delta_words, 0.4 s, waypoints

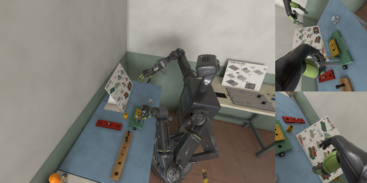R 98 675 905, -26 97 4, -91 -23 -34, 65, tips 15 7 125, 24 87 126, 6 87 126, -10 40 66, -21 40 59. L 82 727 563, -47 88 3, 1 4 -100, 10, tips 16 -33 124, 24 -59 125, 6 -58 125, -10 -43 56, -22 -42 51. Base. Camera 1758, 4 66 75, 100 -6 0

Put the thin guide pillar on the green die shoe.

R away 1 tipaway 0 close 1t500500500i500500500m500501500r500500500l500500500 L left 2 up 3 away 147 tipright 1 close 10t500485495i498508497m500508496r500500500l501500500 B500500500
